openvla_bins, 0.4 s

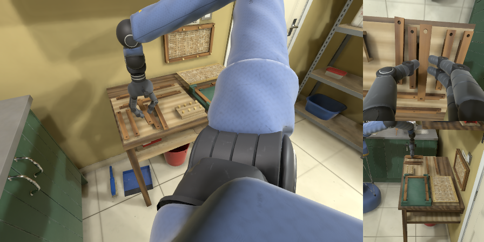R -182 -47 803, 0 74 67, -90 30 -33, 19, tips 0 -21 176, 15 20 178, -15 20 178. Base. Head -63 42. Camera 583, 0 -74 -67

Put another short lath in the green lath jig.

172 104 139 128 128 128 7 128 128 128 128 128 128 128 128 128 128 128 128 128 128
